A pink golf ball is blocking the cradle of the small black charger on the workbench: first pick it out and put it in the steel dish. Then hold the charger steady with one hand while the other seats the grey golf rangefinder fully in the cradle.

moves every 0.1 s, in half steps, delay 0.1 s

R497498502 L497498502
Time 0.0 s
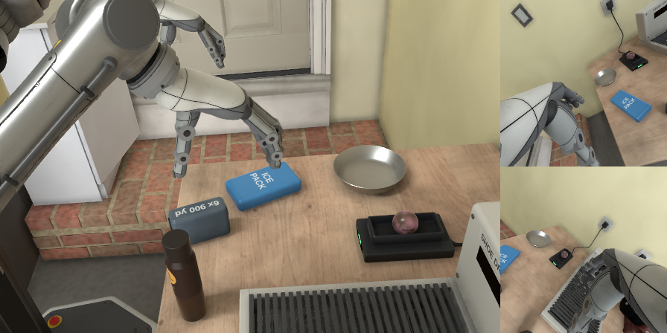C538 R483597380500600500599500517104t509490633i525612635m507613635r489613631e408579312 L459615488500600500401500483104t509510633i525388635m506387635r489387631e419563569

Re498488501
Re486464500
Re480456499
Re481458501
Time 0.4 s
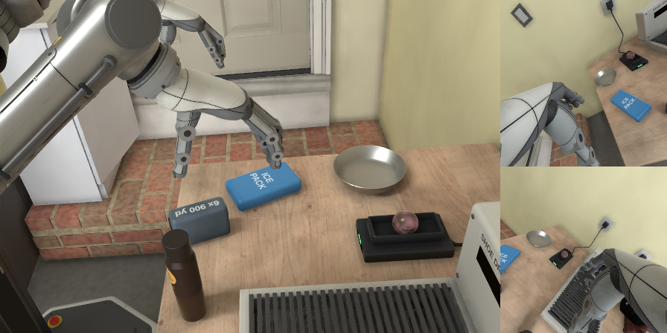C538 R483598380500600500599500517104t509490633i525612635m507613635r489613631e406575312 L459615488500600500401500483104t509510633i525388635m506387635r489387631e419563569

Re482458502
Re485466503 L498500501
Re488470503
Re491474504
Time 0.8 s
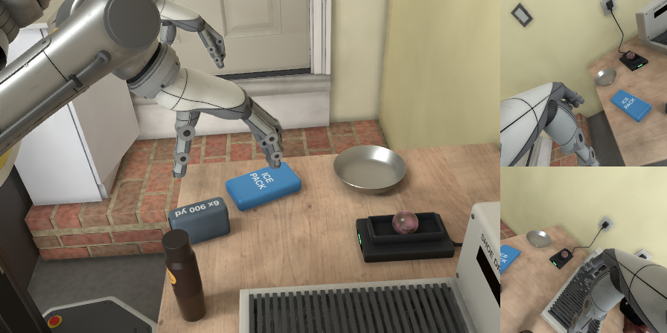C538 R483597380500600500599500517104t509490633i525612635m507613635r489613631e402566312 L459615488500600500401500483104t509510633i525388635m506387635r489387631e419563569

Re493476504
Re495482503
Re496480505
Re496480505
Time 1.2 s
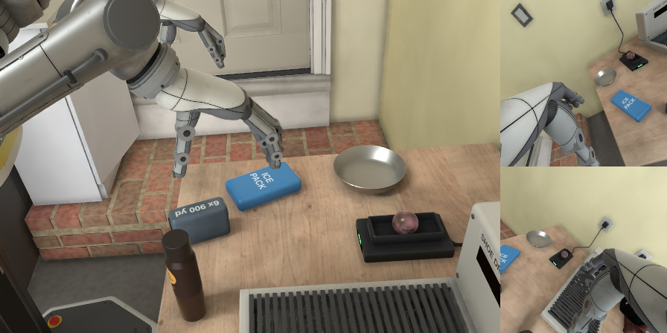C538 R483597380500600500599500517104t509490633i525612635m507613635r489613631e399561313 L459615488500600500401500483104t509510633i525388635m506387635r489387631e419563569

Re496480505
Re496482505
Re496482505
hold
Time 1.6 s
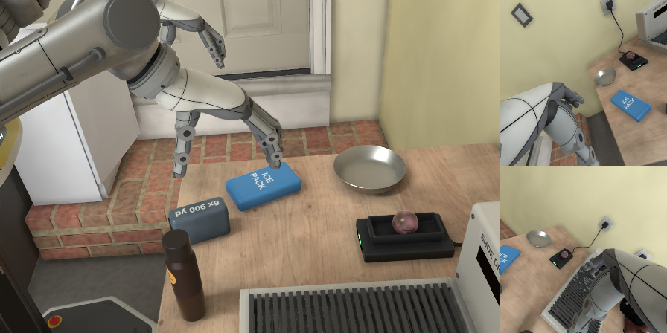C538 R483597380500600500599500517104t509490633i525612635m507613635r489613631e398557313 L459615488500600500401500483104t509510633i525388635m506387635r489387631e419563569

hold
hold
R516510509499502498500t500502501i500498501m500498500r500498500
R535522520501502497500t501505501i500494501m500494500r500494500
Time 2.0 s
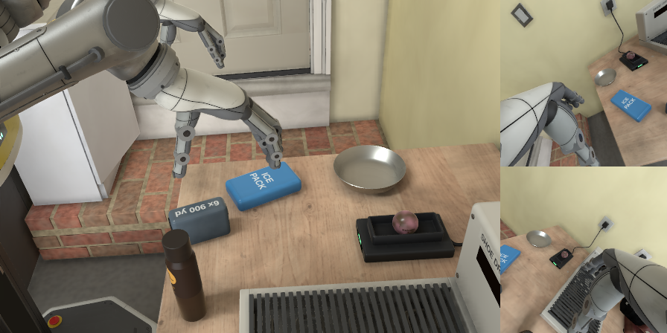C538 R483597380500600500599500517104t509490633i525612635m507613635r489613631e397556314 L459615488500600500401500483104t509510633i525388635m506387635r489387631e419563569

R556536530499502496500t501509500i500491500m500491500r500491500e555492528
R571546537499504496500t502510500i500492499m500489500r500490500e568492536
R581554542500506493500t502510500m500489500r500489500e578498544
R588560545500506493500t502510500i500495499m500489500r500489500e584504550
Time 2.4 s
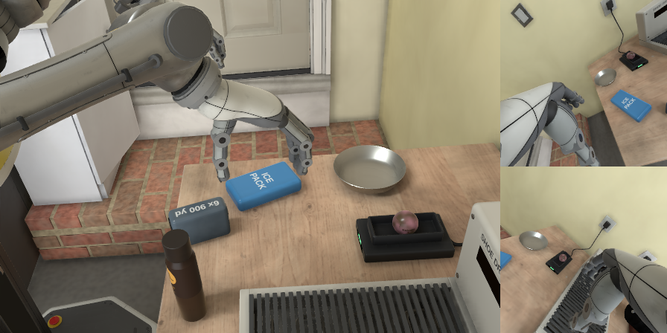C538 R496606386502600500599498515084t510501634i525601636m506602635r489602631e407554319 L459615488500600500401500483104t509510633i525388635m506387635r489387631e419563569

R591560545502506492500t502510500i500493500m500489500r500489500
R592560547502506492500t501504500i500490500m500495500r500495500
R592562547501506490500t501504500i500494500m500495500r500495500
R589562546499506491500t501504500i500495500m500497500
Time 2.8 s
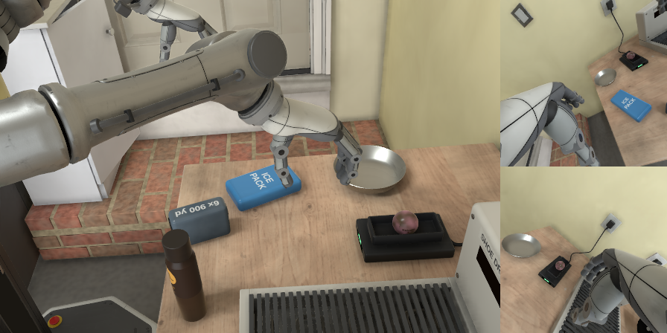C538 R516619395506600501599494510065t512510634i525592635m506591635r489591631e424556329 L459615488500600500401500483104t509510633i525388635m506387635r489387631e419563569

R589564546500506493500i500498500m500498500
R589566546502506492500t501517498i500490499m500495499
R588566545501506490500t500501500i500498500m500499500e571542580
R587568543501506490500
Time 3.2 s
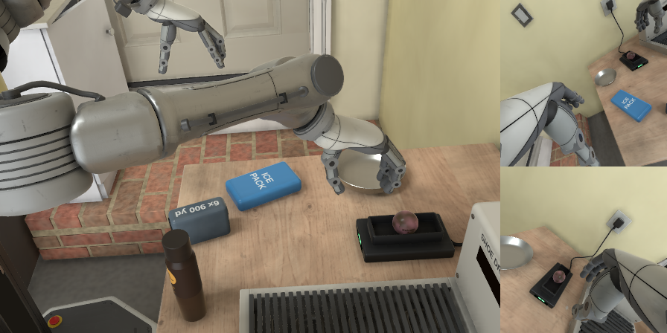C538 R536633404510599501599490506049t514520633i525585635m506586635r489589631e440564343 L459615488500600500401500483104t509510633i525388635m506387635r489387631e419563569

R581568542501506490500
R574570539500506493500m500501500
R562566531500506493500
R547558524500504493500
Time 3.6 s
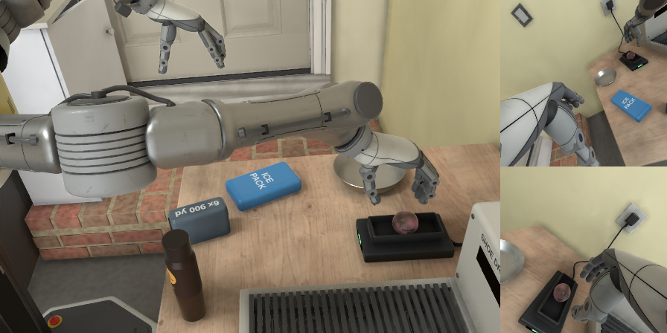C538 R551646411514599500599486503056t513515634i525587635m506587635r489589631e452574359 L459615488500600500401500483104t509510633i525388635m506387635r489387631e419563569

R526544514500504493500
R510530508
R502514503
hold
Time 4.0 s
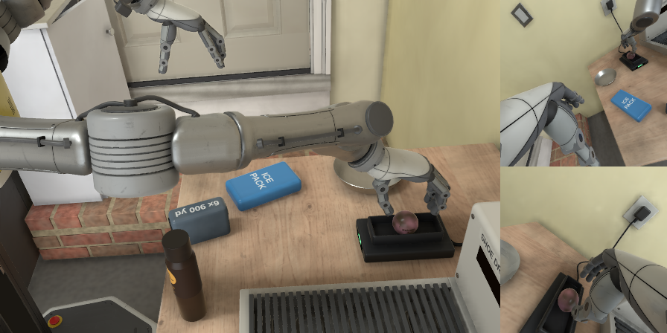C538 R559657415517599500599483500057t513514634i525587635m506588635r489589631e457582367 L459615488500600500401500483104t509510633i525388635m506387635r489387631e419563569

hold
hold
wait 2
R493496500
hold
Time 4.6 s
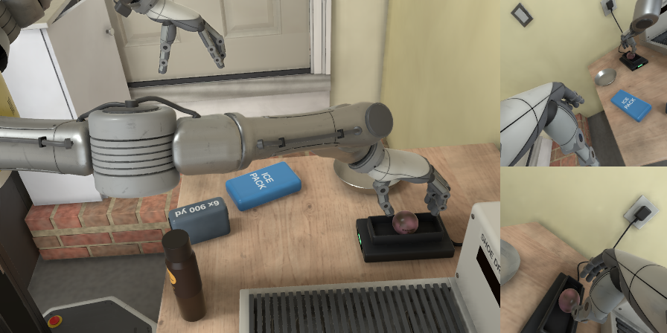C538 R559657415517599500599483500057t513514634i525587635m506588635r489589631e457582368 L459615488500600500401500483104t509510633i525388635m506387635r489387631e419563569

hold
hold
R494520502
R492544503
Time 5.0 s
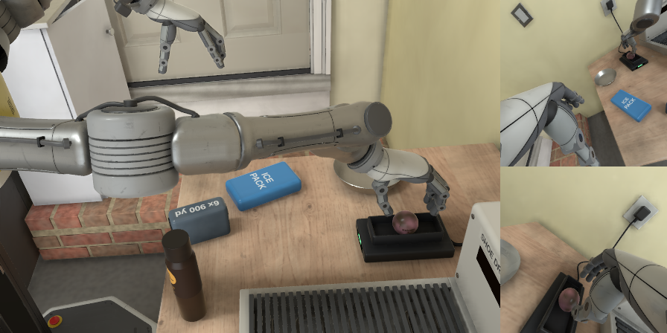C538 R559657415517599500599483500057t513514634i525587635m506588635r489589631e457582368 L459615488500600500401500483104t509510633i525388635m506387635r489387631e419563569

R494550502
R496540501
R496522501
hold
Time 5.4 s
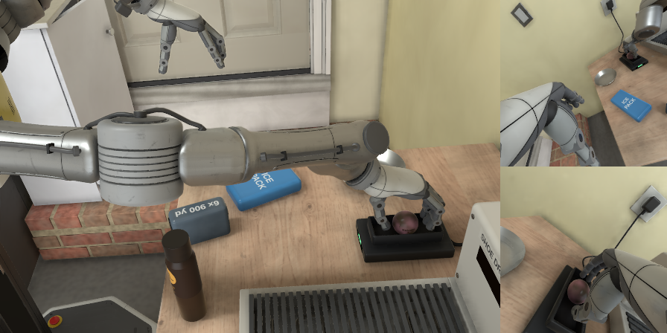C538 R558666415517599500599483500057t513514634i525587635m506588635r489589631e457587369 L459615488500600500401500483104t509510633i525388635m506387635r489387631e419563569

hold
hold
hold
R498500501t501504500i500497500m500497500r500496500
Rt501507500i500493500m500493500r500493500
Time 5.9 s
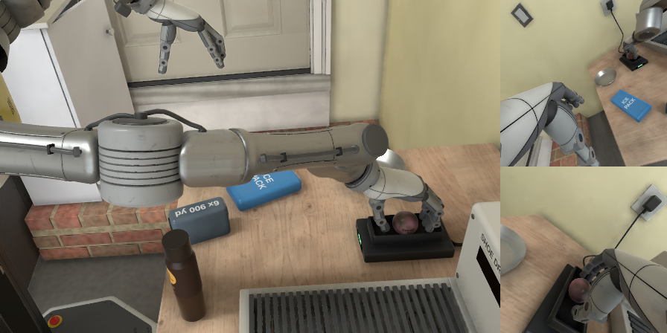C538 R558667415517599500599483500057t513514634i525587635m506588635r489589631e458587369 L459615488500600500401500483104t509510633i525388635m506387635r489387631e419563569

Rt502510500i500490500m500490500r500490500
Rt502511500i500489500m500489500r500489500
Rt500501500i500499500m500501500r500495500
R496498501t500508498i499496499m500501499
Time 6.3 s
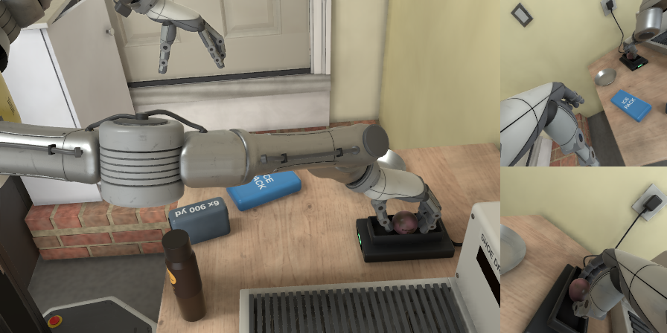C538 R558668415517599500599483500042t514521634i525580636m506579636r489578631e458588369 L459615488500600500401500483104t509510633i525388635m506387635r489387631e419563569

Rt501517496i499493498m500499498
Rt501520496i499489498m500495499
Rt501520496i499486497m500493499
R496492501t501519496i499485497r500497500
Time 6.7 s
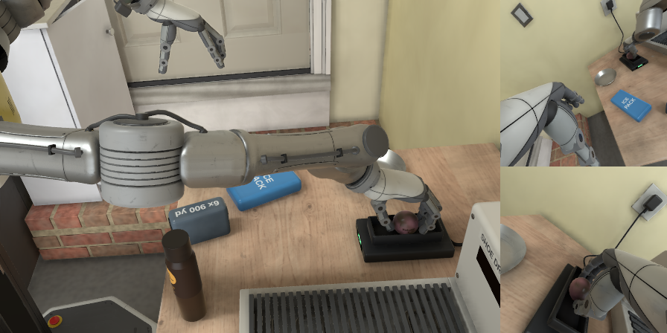C538 R558668415517599500599483500040t514524633i525581635m506580635r489577631e458588369 L459615488500600500401500483104t509510633i525388635m506387635r489387631e419563569

R496474501t501519496m500493498
R496454508502502499500t501519495
R491450537504508499500t501520495
R485458568506514501500t501520495
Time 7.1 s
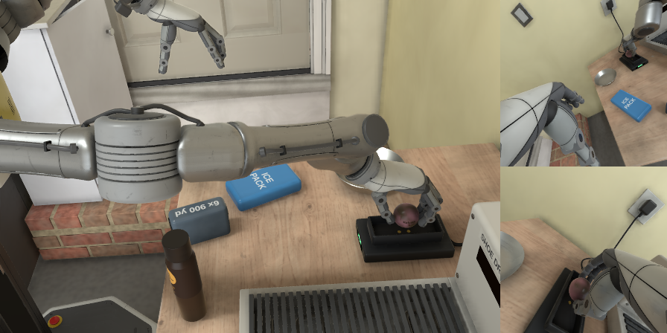C538 R558663416518598500598482500040t514524634i525580635m506579635r489574631e457585369 L459615488500600500401500483104t509510633i525388635m506387635r489387631e419563569

R483476593506518501500t501520495
R481490604506520501500t501520495
R480502607506520501500t501520495
R481502604506518501500t501520495
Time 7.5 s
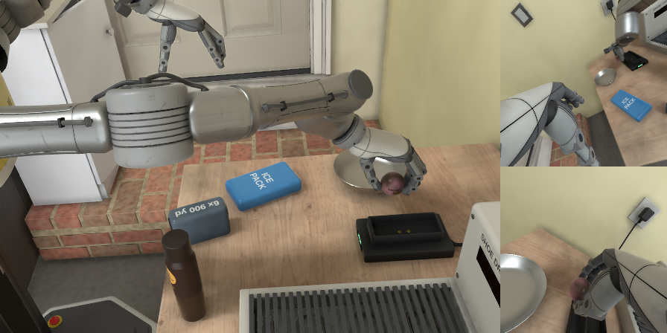C538 R555658433517599503598484487040t514524634i525580635m506579635r489574631e460582380 L459615488500600500401500483104t509510633i525388635m506387635r489387631e419563569

R481504604506518501500t501520495
R482504599506518501500t501520495
R483510589504516499500t501520495
R486514572504514499500t501520495
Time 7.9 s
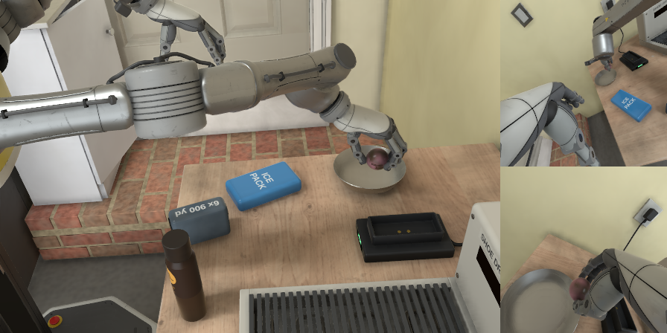C538 R552660457516599505595486472040t514524634i525580635m506579635r489574631e462584399 L459615488500600500401500483104t509510633i525388635m506387635r489387631e419563569

R490516546504510499500t501520495
R492518524t501520495
R496510508502502499500t501520495
Rt501520495
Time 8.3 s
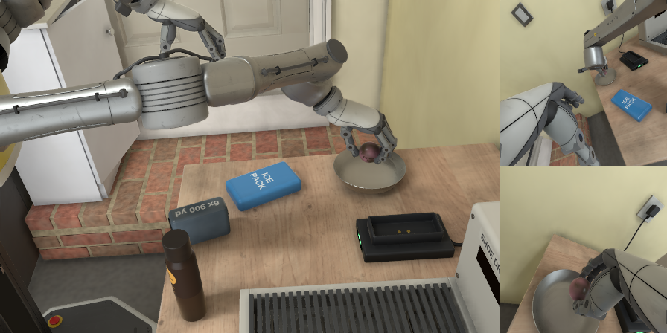C538 R551664466516598506593487466040t514524634i525580635m507579635r489574631e461588411 L459615488500600500401500483104t509510633i525388635m506387635r489387631e419563569

Rt501520495
Rt501520495m500494499
Rt501520495
R496498498t501520495
R496510498t501520495
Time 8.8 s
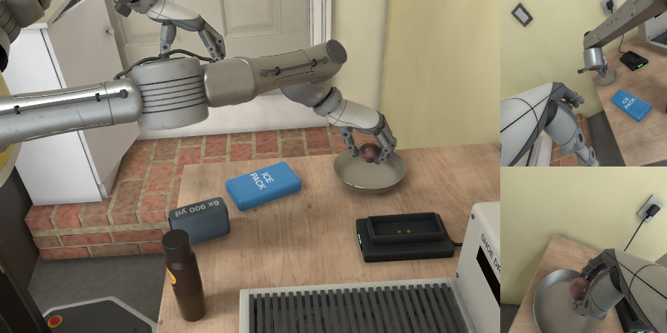C538 R551664466517598506593486465040t514524634i525580635m507579635r489574631e461588411 L459615488500600500401500483104t509510633i525388635m506387635r489387631e419563569

R495532496t501520495
R495546496t501520495
R495544496t501520495
R498530497t501520495
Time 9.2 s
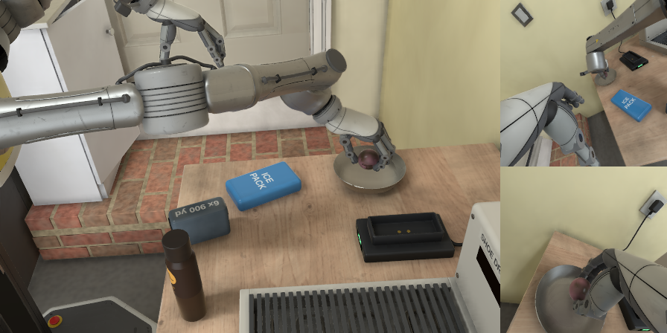C538 R550670466517598506593486465040t514524634i525580635m507579635r489574631e461592412 L459615488500600500401500483104t509510633i525388635m506387635r489387631e419563569

R496512498500500500500t501520495
Rt501520495
Rt500519495
Rt500520495
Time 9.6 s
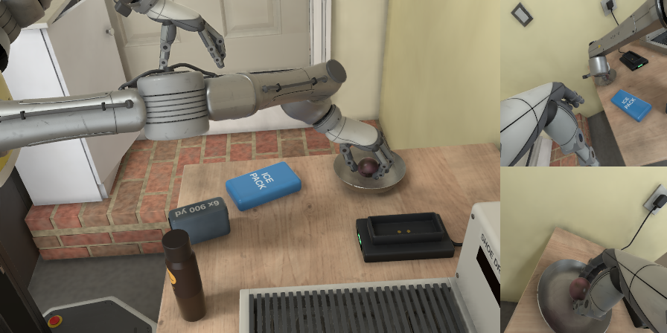C538 R550674466517598506593487465040t514524634i525580635m507579635r489574631e461595413 L459615488500600500401500483104t509510633i525388635m506387635r489387631e419563569

Rt500520495
Rt500520495
R498498497t500520495
Rt500520495
Rt500520495
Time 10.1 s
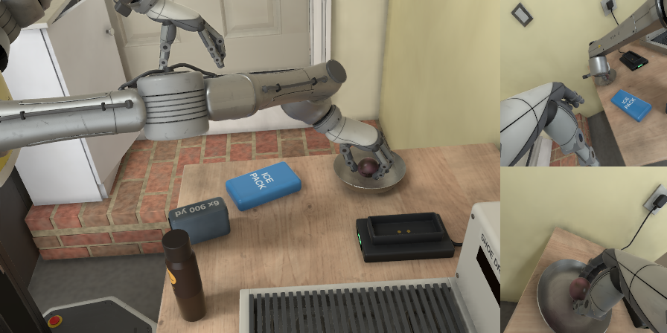C538 R551674466517598506593487465040t514524634i525580635m507579635r489574631e461595413 L459615488500600500401500483104t509510633i525388635m506387635r489387631e419563569

Rt500520495
Rt500520495
Rt500515497i499489498m500495499
Rt500505499i500496499m500498499
R496500498t500499500i500501500m500501500
Rr500501500
Ri500501500m500501500r500502500
Rt500499500i500501500m500501500
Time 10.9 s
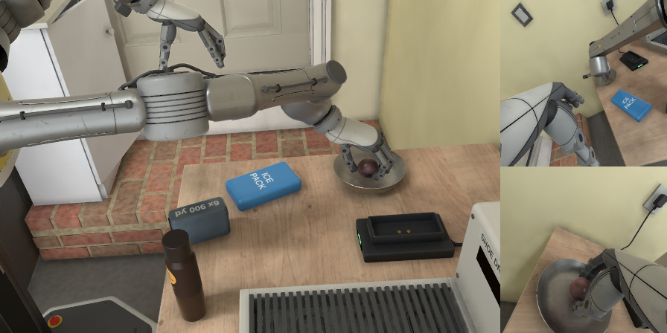C538 R551674466517598506593486465043t514522634i526581635m507580635r489574631e461595413 L459615488500600500401500483104t509510633i525388635m506387635r489387631e419563569

R497496499t500497500i500503500m500503500r500504500
R497476499t499492500i499507500m500507500r500508500
R494450499500502500500r500512500
R489422495503508498500i500503500
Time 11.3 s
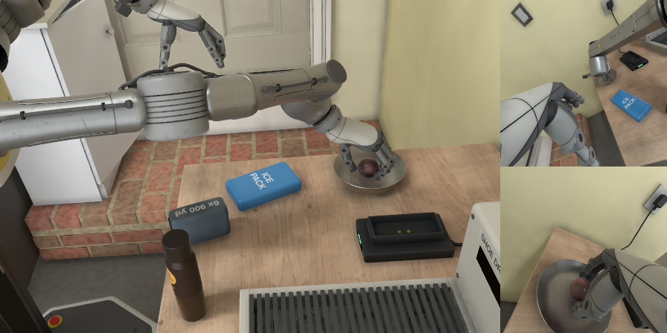C538 R551673466517598506593487465050t513519634i525585635m507584635r489579631e461594413 L459615488500600500401500483104t509510633i525388635m506387635r489387631e419563569

R479408490508516497500
R448416477511522495500i500499500
R418432464513526494500
R397458454513528494500
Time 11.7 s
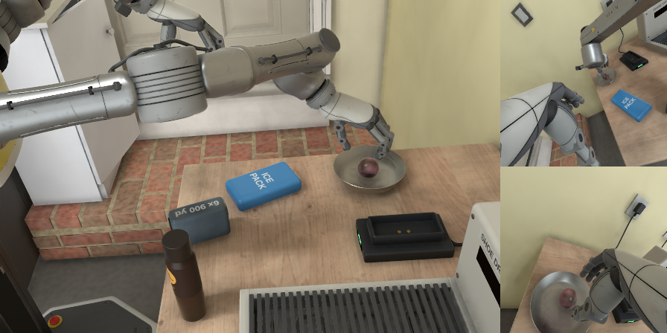C538 R546656464520598509588486455058t513514634i525588635m507588635r489588631e461580406 L459615488500600500401500483104t509510633i525388635m506387635r489387631e419563569

R387476450511530495500
R382490449509528496500
R383494451512528497500e490466456
R382498449512528497500
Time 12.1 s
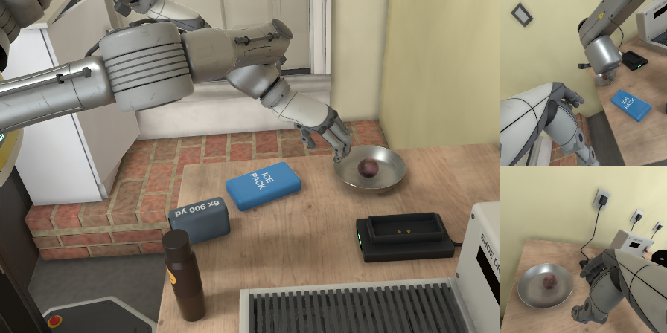C538 R524650455528595513577486438058t513514634i525588635m507588635r489588631e459568392 L459615488500600500401500483104t509510633i525388635m506387635r489387631e419563569

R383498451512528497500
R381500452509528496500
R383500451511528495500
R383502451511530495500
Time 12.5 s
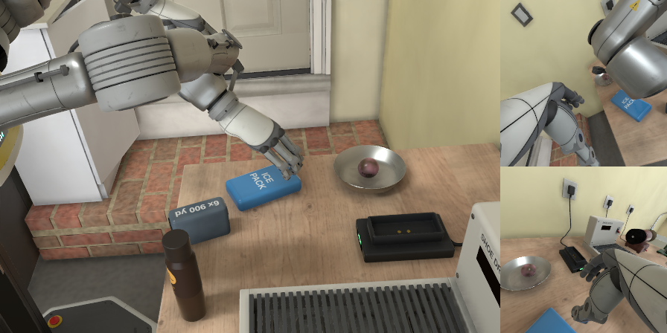C538 R503649446534593516564490424058t513514634i525588635m507588635r489588631e457563384 L459615488500600500401500483104t509510633i525388635m506387635r489387631e419563569

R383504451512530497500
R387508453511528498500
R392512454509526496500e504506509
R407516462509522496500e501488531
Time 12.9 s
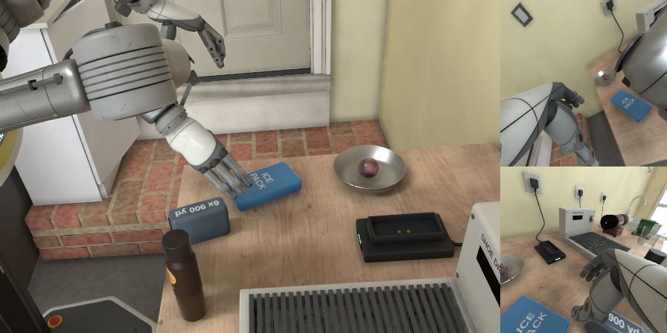C538 R476650435542589517545495411058t513514634i525588635m507588635r489588631e457564380 L459615488500600500401500483104t509510633i525388635m506387635r489387631e419563569

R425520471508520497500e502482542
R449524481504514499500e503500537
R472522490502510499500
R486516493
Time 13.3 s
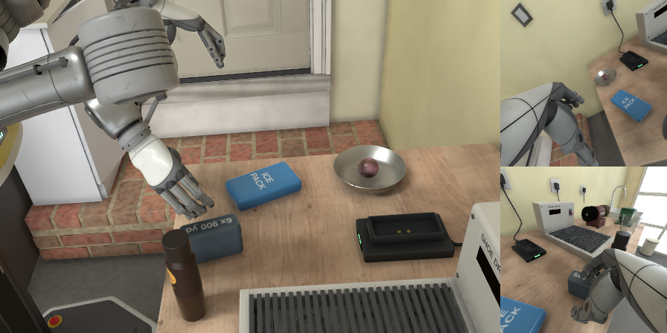C538 R462653429547587516534499406058t513514634i525588635m507588635r489588631e457562386 L459615488500600500401500483104t509510633i525388635m506387635r489387631e419563569

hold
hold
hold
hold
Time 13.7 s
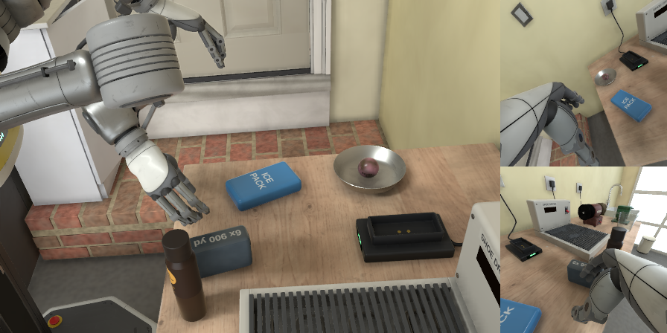C538 R460656427548587515531500405058t513514634i525588635m507588635r489588631e458564388 L459615488500600500401500483104t509510633i525388635m506387635r489387631e419563569

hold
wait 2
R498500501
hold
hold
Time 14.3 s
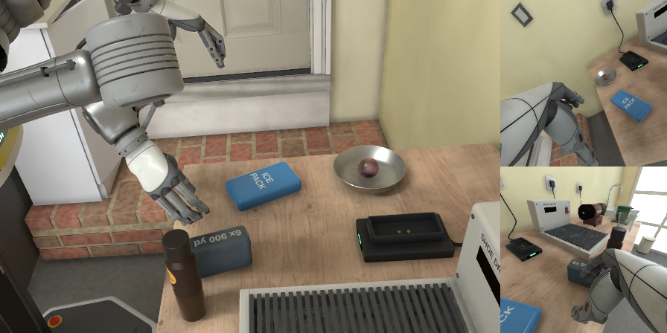C538 R460656428548587515531500405058t513514634i525588635m507588635r489588631e458564388 L459615488500600500401500483104t509510633i525388635m506387635r489387631e419563569

hold
R507492488t500501500r500498500 L513508487499506496500t500497501i500503501m500503500r500504500
R515484476500502500500t500507500i500497500m500498500 L532516472497512492500t501493501i500507501m500507500r500507500
R527482458501504502500t500502500i500499500r500499500 L549528458497516488500t502490500i500510500m500510500r500510500
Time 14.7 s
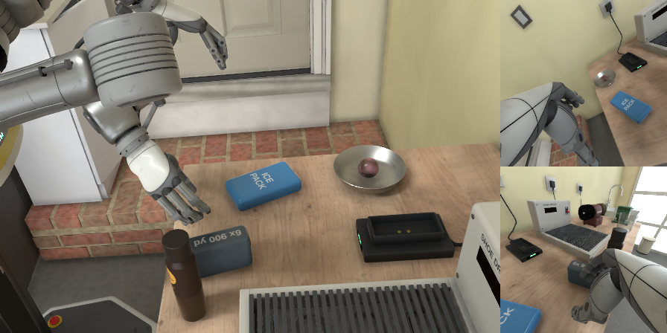C538 R461655427548587515531499405058t513514634i525588635m507588635r489587631e458564387 L461616486502600499401502486103t509509633i525389635m506389635r489389631e420564569

R534484446501504502500t500504500i500498500r500499500 L562534449494520484500t502489500i500510500m500511500r500510500
R540490437502506499500t500499500i500499500m500498500 L574540441494524480500t501491499i500509499m500511500r500511500
R539496440m500499500 L579542438493528478500t501491500i500509500m500511500r500511500
R533506449500504500500 L582544435493528478500t502491500i500510500m500511500r500511500
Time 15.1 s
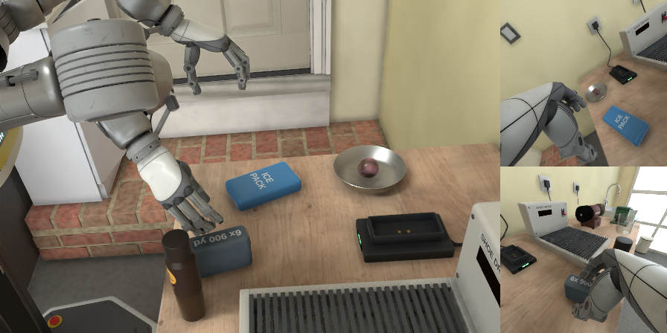C538 R469653415548587514527501404052t513517634i525586635m507586635r489586631e453559373 L476623475512599495401512501076t511495634i525403635m506403635r489402631e425571564

R525514462499504498500 L583546437493528478500t502490500i500511500m500511500r500511500
R513524477 L581548438492528477500t502489500i500511500m500511500r500511500
R505534489 L582548440492528477500t502489500i500511500m500511500r500511500
R501540497e514528514 L581548438492528477500t502490500i500511500m500511500r500511500
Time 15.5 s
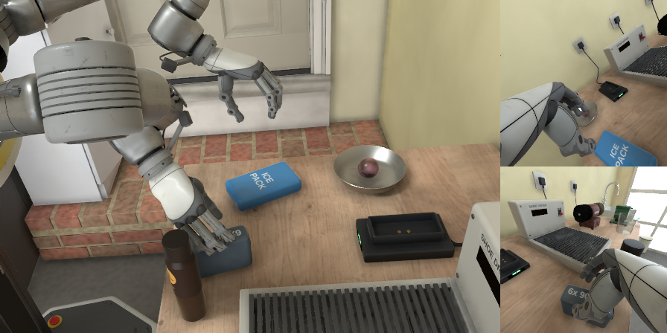C538 R474657408549586513526500403052t513517634i525585635m507585635r489586631e451561364 L494633461524596487406526520051t513483634i525416636m506417635r489416631e431582557

R498544501 L581548438492528477500t501491500i500511500m500511500r500511500
R498542501500500500500 L581552438490528478500t501491501i500511500m500511500r500511500
R496538501 L581554441490528478500t501491501i500506500m500505500r500505500
R497522502 L579556442492528477500t501492500i500505500m500505500r500504500
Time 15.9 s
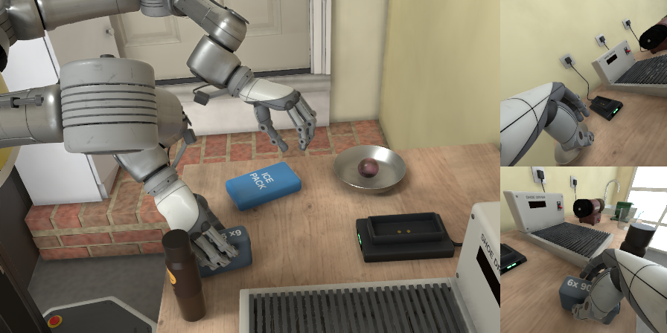C538 R474666408549586513525500403052t513517634i525585635m507585635r489586631e454567366 L512644447534591476416540536026t515472634i525430636m506430636r489430631e435593548

L576558441493528478500t501492498i499507499m500504499r500502500
L573562444493528478500t500499500i500502500m500502500
L567562450493526478500t500495499i500503499m500501499
R497498499 L555558460492522481500t500501501i501498500m500499500
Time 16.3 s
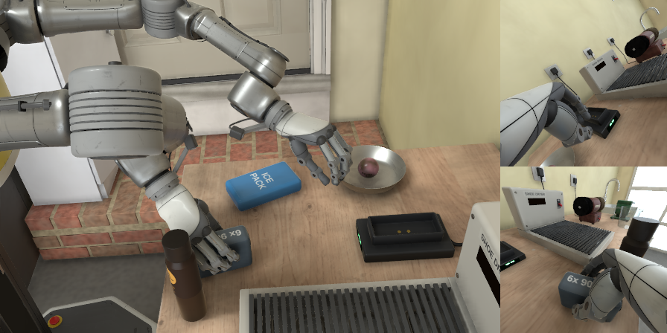C538 R474668408549586513525500403052t513517634i525585635m507585635r489586631e455570367 L528657435540585465431553550014t516465634i524435635m506434635r489433631e440600533

L541546472493518483500
L522534483497512488500
L509524492497508492500
L502512499
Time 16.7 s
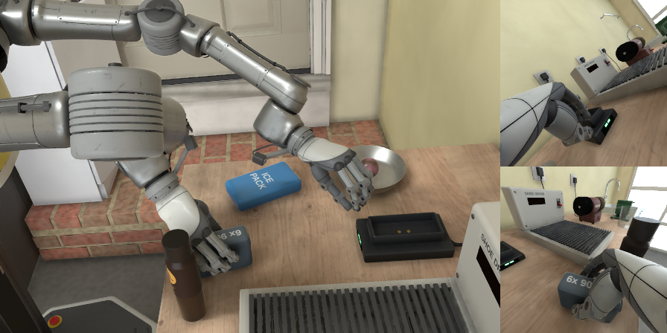C538 R474669407548586513525500403052t513517634i525585635m507585635r489586631e455570367 L536666429543580458443560556015t516465634i525434635m506433635r489433631e442601513

hold
hold
hold
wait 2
R498498504 L493496504
